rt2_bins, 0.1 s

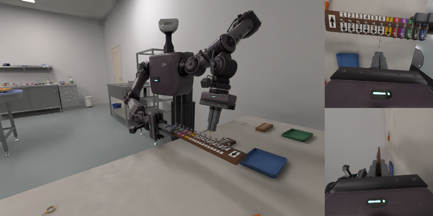R 468 382 83, 17 99 0, -5 1 -100, 12. L 377 496 106, 21 -4 -98, -17 -99 0, 2. Camera 849 722 295, -69 -69 -23, -70 71 -2

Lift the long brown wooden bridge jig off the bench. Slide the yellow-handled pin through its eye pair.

0 128 128 128 128 128 128 255 126 124 129 128 128 128 245
